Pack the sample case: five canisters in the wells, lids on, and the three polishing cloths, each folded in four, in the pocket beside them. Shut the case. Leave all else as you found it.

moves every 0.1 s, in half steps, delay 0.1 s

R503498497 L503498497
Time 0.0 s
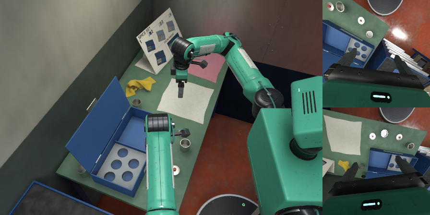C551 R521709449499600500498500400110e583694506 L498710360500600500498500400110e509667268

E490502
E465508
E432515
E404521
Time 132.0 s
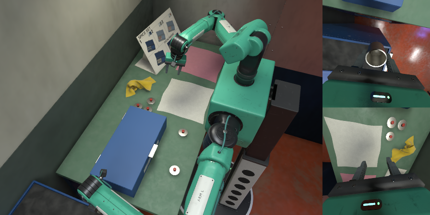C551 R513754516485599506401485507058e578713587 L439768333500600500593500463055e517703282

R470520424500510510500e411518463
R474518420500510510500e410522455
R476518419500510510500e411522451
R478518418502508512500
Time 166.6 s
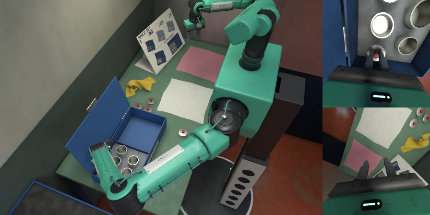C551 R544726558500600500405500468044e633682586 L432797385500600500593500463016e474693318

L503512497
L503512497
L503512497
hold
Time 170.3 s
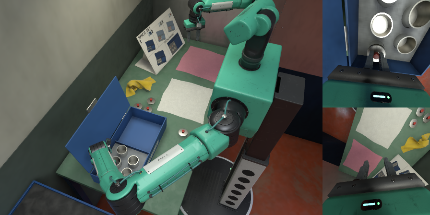C551 R544726557500600500405500468044e633682586 L432796385500600500593500463016e474692318

L502504499
hold
hold
hold
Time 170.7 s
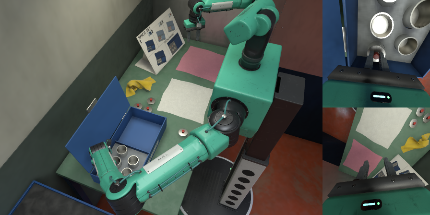C551 R544726557500600500405500468044e633682586 L432797385500600500593500463016e474693318

hold
L502500499
L502502499
L502502499
L502504499
L503504497
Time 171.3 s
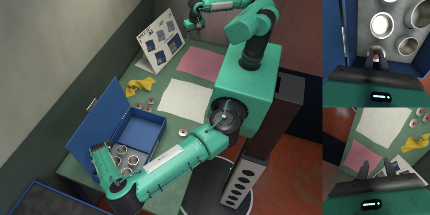C551 R544726557500600500405500468044e633682586 L432798385500600500593500463016e474693318

L503506497
L503510497
L503512497
L503514497
L503516497
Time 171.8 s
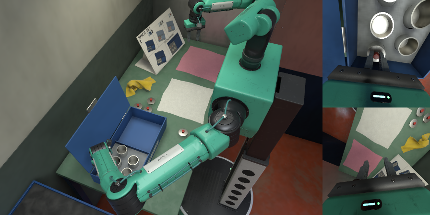C551 R544726558500600500405500468044e633682586 L432798385499600500593500463016e474693318

L503518497
L503520497
L503522497
L503524497
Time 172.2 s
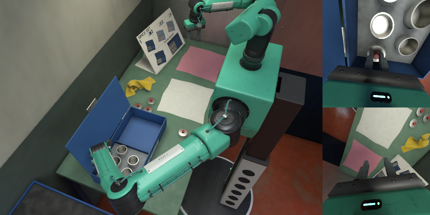C551 R544726558500600500405500468044e633682586 L432798385499600500593501463016e474693319

L503526497
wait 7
L503524497
L503522497
L503518497
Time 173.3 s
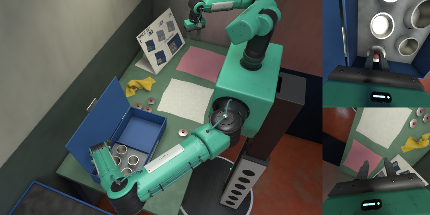C551 R544726558500600500405500468044e633682586 L432798385500600500593500464016e473693319

L503514497
L503510497
L503506497
L503502497
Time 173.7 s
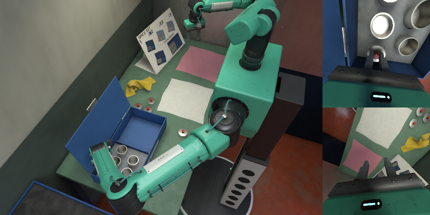C551 R544726558500600500405500468044e633682586 L432798385500600500593500463016e474693318

L503498497
L503494497
L503490497
L503490497
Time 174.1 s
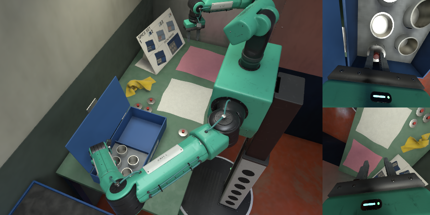C551 R544726558500600500405500468044e633682586 L432797385500600500593500463016e474693318

L502494499
hold
hold
hold
hold
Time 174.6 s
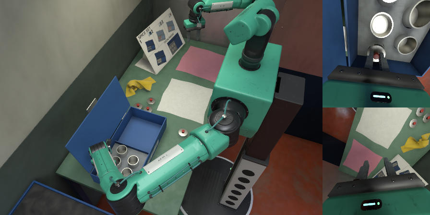C551 R544726558500600500405500468044e633682586 L432796385500600500593500463016e474692318

L503500500
L504504499
L503506497
L502506499
L502506499
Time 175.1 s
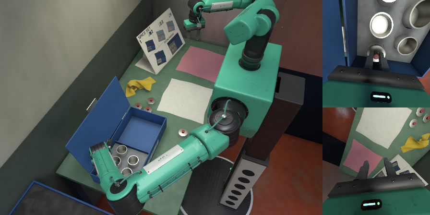C551 R544726557500600500405500468044e633682586 L432797385500600500593500463016e474693318

L502506499
L503506497
L502508499
L502510499
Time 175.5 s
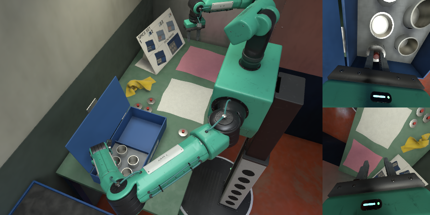C551 R544726558500600500405500468044e633682586 L432798385499600500593501463016e474693318

hold
hold
L503510497500500500520
L503508497
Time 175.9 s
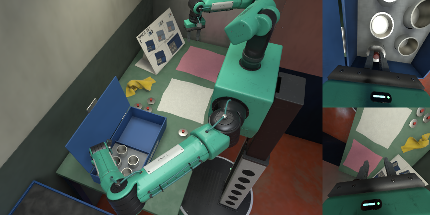C551 R544726558500600500405500468044e633682586 L432798385500600500593500463016e474693318

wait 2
L500508497
L500506497
hold
L500504497
L500502497
hold
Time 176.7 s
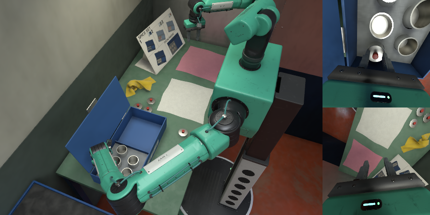C551 R544726558500600500405500468044e633682586 L432798385500600500593500463036e474693318

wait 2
L500492497
L500480497500500500504
L502460499e502480493
L506448501e502474493
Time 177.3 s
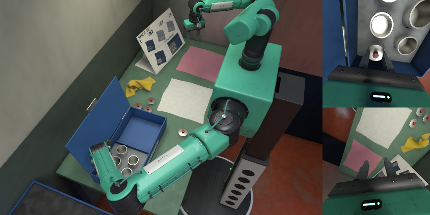C551 R544726558500600500405500468044e633682586 L432796385500600500593500463039e474693317

L516446510
L532456523
L553472540
L570486554
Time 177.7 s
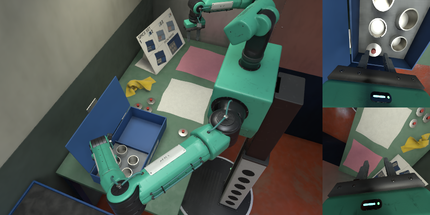C551 R544726557500600500405500468044e633682586 L436785387499600500593501463040e476688315

L581494563
L584496563
L587496566e475506539
L584496563e471502547
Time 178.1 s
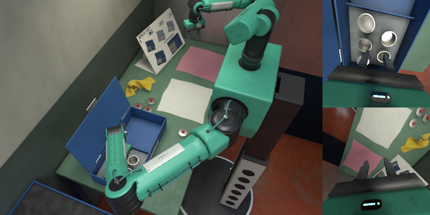C551 R544726558500600500405500468044e633682586 L452784400499600500593500463040e473689319

L585496565
L584496563
L584496563
L585496565
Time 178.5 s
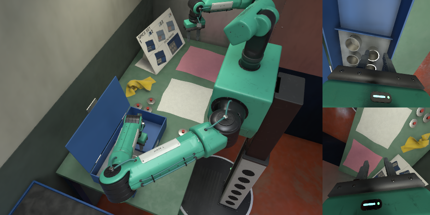C551 R544726558500600500405500468044e633682586 L470783415499600500593501463040e467691330

L584496563e472520579
L584496563e475522590
L585496565e477524593
L584496563e484528598
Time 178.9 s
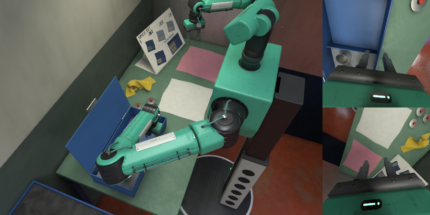C551 R544726558500600500405500468044e633682586 L489782429499600500593500463040e460695347

L583498562e489530601
L580502558e495532599
L573510549
L563520539
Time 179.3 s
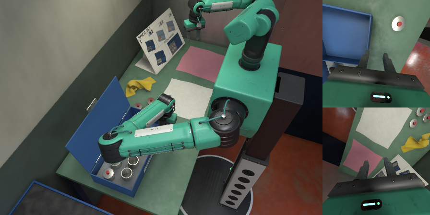C551 R544726558500600500405500468044e633682586 L506782443500600500593500463040e458702369

L555530530
L550536524
L549540522
L548538521
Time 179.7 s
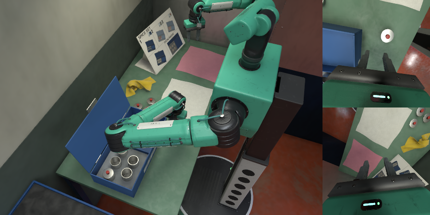C551 R544726558500600500405500468044e633682586 L519789451500600500593500463040e460711384

L545536520
L542534520
L531526513
L521514506
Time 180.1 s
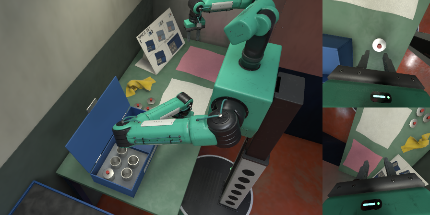C551 R544726558500600500405500468044e633682586 L528797456500600500593500463040e465720393

L510506502
hold
hold
hold
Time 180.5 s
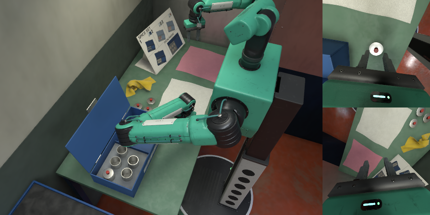C551 R544726558500600500405500468044e633682586 L531799458500600500593500463040e467722396

hold
L502508496
L501516494
L499528493
L499536493e506512498
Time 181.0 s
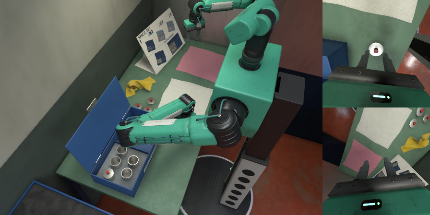C551 R544726558500600500405500468044e633682586 L531802457500600500593500463040e467723395

L501538492
L501536492
L499530493
L501520494
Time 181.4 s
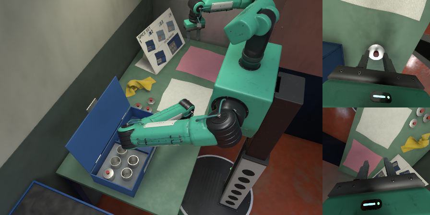C551 R544726558500600500405500468044e633682586 L531810456500600500593500463040e468727394

hold
L500502497
hold
hold
L502498499500500500493
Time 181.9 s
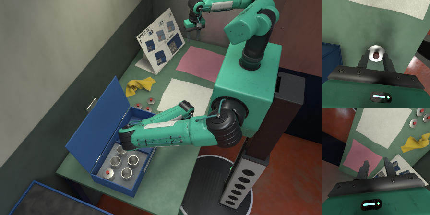C551 R544726558500600500405500468044e633682586 L530812456500600500593500463040e469728393

hold
L500498497501500502493
hold
L500500497500500500493
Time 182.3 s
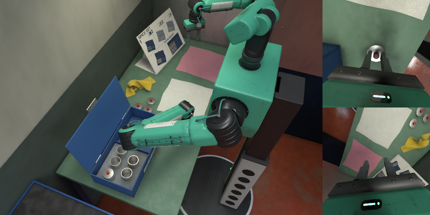C551 R544726558500600500405500468044e633682586 L530812456499600500593501463026e469728394

L502500499
L502498499500500500493
hold
hold
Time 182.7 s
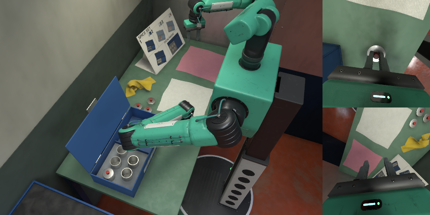C551 R544726558500600500405500468044e633682586 L530812456500600500593500463016e469728394

hold
L500490497500500500494
L499478498
L496462501
L493450501
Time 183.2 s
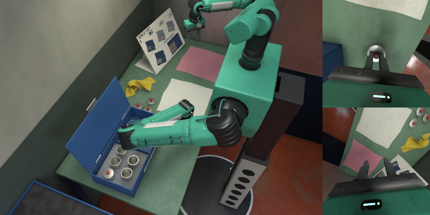C551 R544726558500600500405500468044e633682586 L530810456500600500593500463016e468727394

L488442494
L480440488
L470444475e475452469
L460448460e474450452
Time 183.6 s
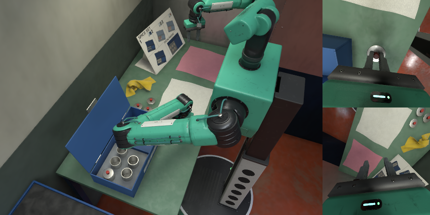C551 R544726558500600500405500468044e633682586 L526797455500600500593500463016e465720391

L453448451e473446434
L450450448e477446426
L449454446e483446421
L448460445e489450416
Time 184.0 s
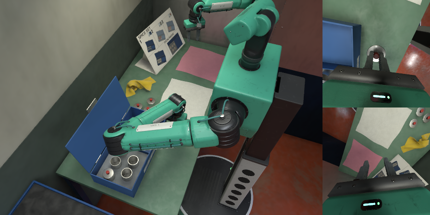C551 R544726558500600500405500468044e633682586 L516786445500600500593501463016e459709378

L441470440e496450408
L437482435
L434490430
L431494430
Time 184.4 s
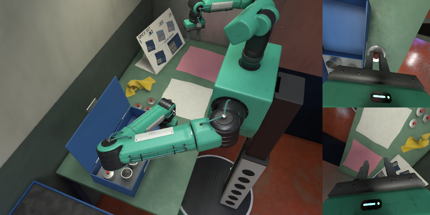C551 R544726558500600500405500468044e633682586 L503780431500600500593500463016e458698358

L432496432
L432496432
L432496432e533470414
L429496431e536468420
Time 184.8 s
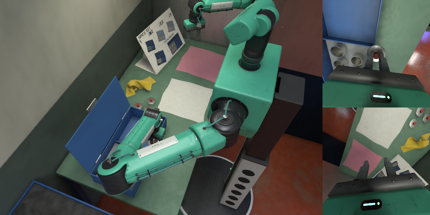C551 R544726558500600500405500468044e633682586 L487780417500600500593500463016e464692335

L431496430
L429496428
L431496430
L430496433
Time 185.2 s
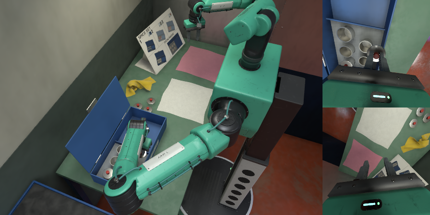C551 R544726558500600500405500468044e633682586 L474779403500600500593500463016e473687318

L433496436
L440496441
L455496454
L471496470e508492491
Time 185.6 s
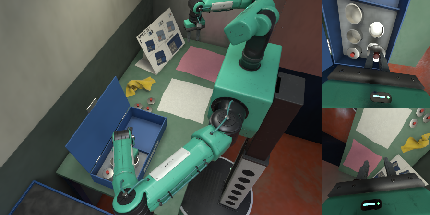C551 R544726557500600500405500468044e633682586 L459778390500600500593500463016e481685308

L489498486
hold
L503498500
hold
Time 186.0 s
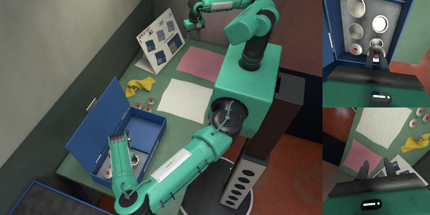C551 R544726557500600500405500468044e633682586 L455778386499600500593501463016e483684306

L502500499
L502506499
L502516499
L502528499
L503536497
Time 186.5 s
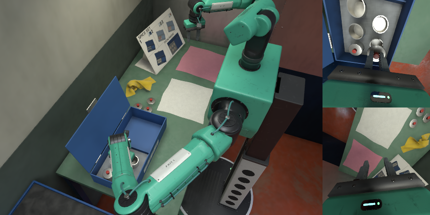C551 R544726557500600500405500468044e633682586 L455779386499600500593501463016e482685307

L503540497
L502540499
L503536500
L503532500
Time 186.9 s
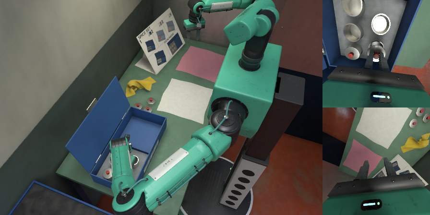C551 R544726557500600500405500468044e633682586 L455789386500600500593500463016e480688309

L502526499
L503518497
L502510499
L502508499
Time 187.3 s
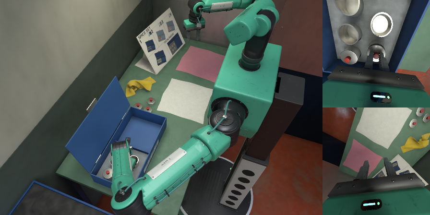C551 R544726558500600500405500468044e633682586 L455795386499600500593500463016e479691311

L502508499e493500508
L502508499e493498508
L502508499
L502510499
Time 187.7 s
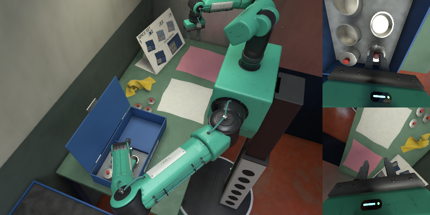C551 R544726557500600500405500468044e633682586 L455797386499600500593501463016e478691312

L502508499
L503508497
hold
hold
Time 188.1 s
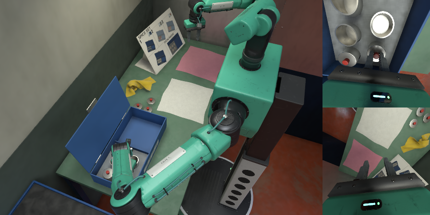C551 R544726557500600500405500468044e633682586 L455798386499600500593501463016e478691312

L503508497500500497520
hold
L503506497500500500500
hold
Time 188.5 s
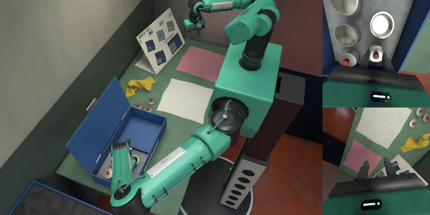C551 R544726558500600500405500468044e633682586 L455798386500600500593500463036e478691312

hold
L500504497
L500502497
hold
L502500499
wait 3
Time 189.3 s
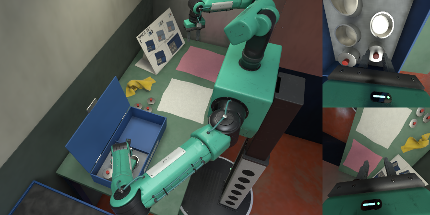C551 R544726558500600500405500468044e633682586 L455798386500600500593500463036e478691312

L500490497
L500478497500500500503
L502462499
L504450502
L504448515
